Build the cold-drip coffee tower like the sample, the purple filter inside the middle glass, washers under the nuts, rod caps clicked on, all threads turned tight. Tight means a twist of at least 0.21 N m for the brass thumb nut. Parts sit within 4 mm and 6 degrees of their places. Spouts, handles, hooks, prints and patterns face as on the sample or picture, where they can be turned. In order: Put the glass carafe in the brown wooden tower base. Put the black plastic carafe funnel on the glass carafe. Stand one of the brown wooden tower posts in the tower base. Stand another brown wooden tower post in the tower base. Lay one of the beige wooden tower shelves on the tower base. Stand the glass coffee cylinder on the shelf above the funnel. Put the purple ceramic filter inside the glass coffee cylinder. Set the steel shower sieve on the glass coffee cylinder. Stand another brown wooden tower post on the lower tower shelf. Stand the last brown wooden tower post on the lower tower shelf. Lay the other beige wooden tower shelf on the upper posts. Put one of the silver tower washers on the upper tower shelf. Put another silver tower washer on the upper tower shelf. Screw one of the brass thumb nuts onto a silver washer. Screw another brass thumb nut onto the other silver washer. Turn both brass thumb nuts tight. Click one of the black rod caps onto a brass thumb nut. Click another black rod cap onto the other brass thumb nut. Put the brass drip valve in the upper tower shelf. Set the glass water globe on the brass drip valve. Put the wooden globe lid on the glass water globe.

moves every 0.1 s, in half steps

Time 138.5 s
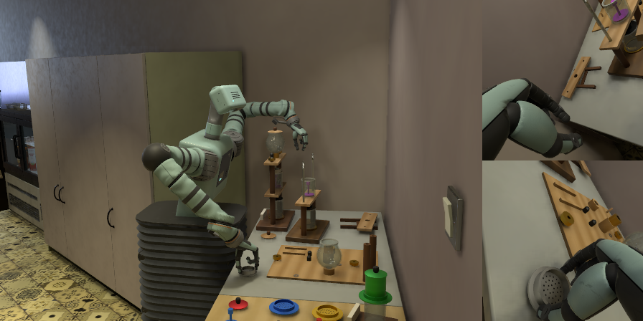C511 R501665643500600500591500542028t512511604i513568606m505537561e431569642 L567598827500600500430500572009t513476605i513445605m505464562e497561892

Rt500509499i500491499m501500497
Rm501500497
hold
R498494502t501509499m500500497
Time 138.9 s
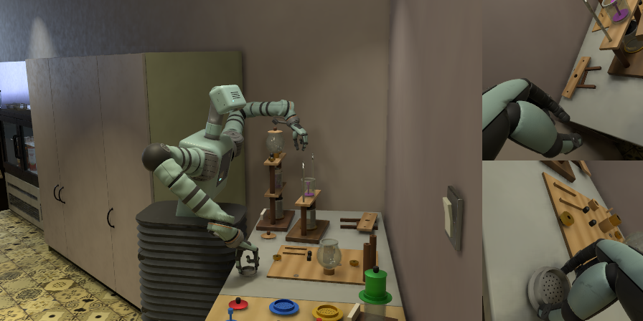C511 R501665643500600500591500542028t512512604i512567605m506537557e431569642 L567598827500600500430500572009t513476605i513445605m505464562e497561892

R498482502
R500468502
R505456505m500500498
R514444510
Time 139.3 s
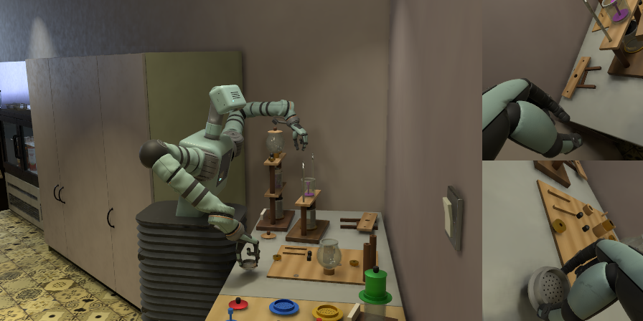C511 R502657644500600500591500542028t513512604i512567605m506537554e429567644 L567598827501600500430500572009t513476605i513445605m505464562e497561892

R529436517
R545432524502502498500
R557430534
R567430543500504500500
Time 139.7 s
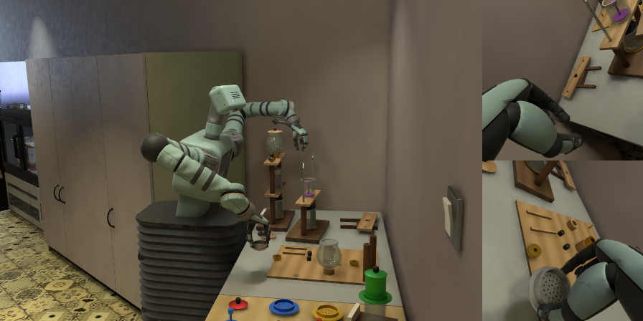C511 R513643650500600500591500541028t513512604i512567605m506537553e430562646 L567598827500600500430500572009t513476605i513445605m505464562e497561892

R572436548
R576438549
R576440551502502498500
R575444554502504498500
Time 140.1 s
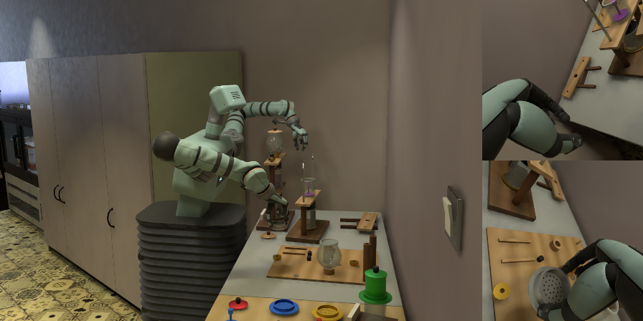C511 R529630661499600500592501540028t513512604i512567605m506537553e439561642 L567598827500600500430500572009t513476605i513445605m505464562e497561892

R575446558
R576446560502504498500
R574448560t499509499i501491499m500501499
R570450563
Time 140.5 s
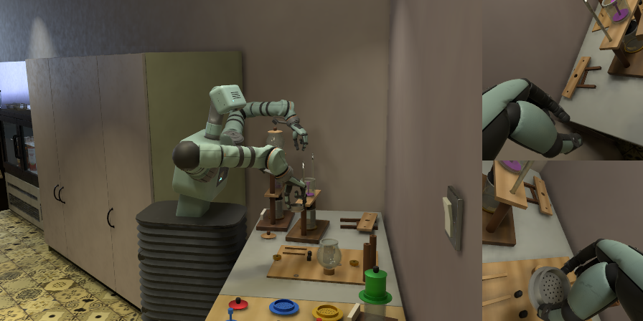C511 R546619674500600500592500538028t512512604i512567605m506537553e455567636 L567598827501600500430500572009t513476605i513445605m505464562e496561892

R569452565500504500500
R569452569e608526499
R566452572500502498500e606512512
R562452576500502498500
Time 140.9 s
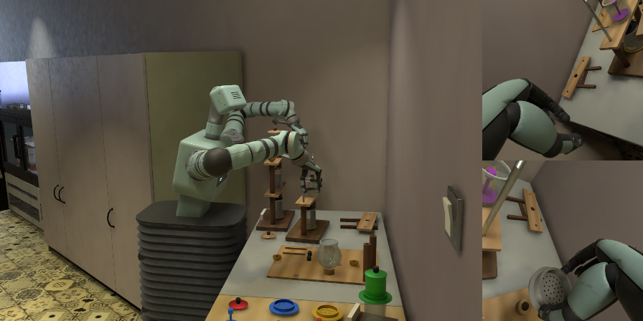C511 R561609690499600499593501536028t511512604i512567605m506538553e478573636 L567598827500600500430500572009t513476605i513445605m505464562e496561892

R557454579502504498500
R551456582
R544458586500502498500t501508499
R534460589500504498500
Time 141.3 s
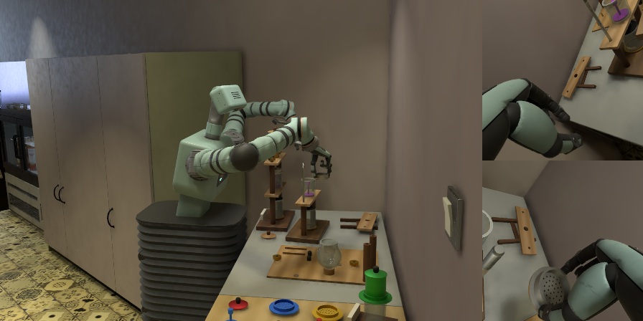C511 R572600708500600500594500534028t511512604i512567605m506538553e499571645 L567598827500600500430500572009t513476605i513445605m505464562e496561892

R520466590
R504472589
R486480582500502500500
R475490574
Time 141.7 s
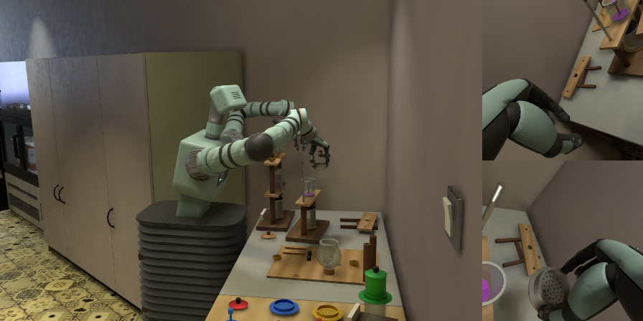C511 R572595728500600499595501532028t512512604i513567605m506538553e512566656 L567598827500600500430500572009t513476605i513445605m505464562e496561892

R462500562502502498500
R456512549
R461522533502502500500
R471528519
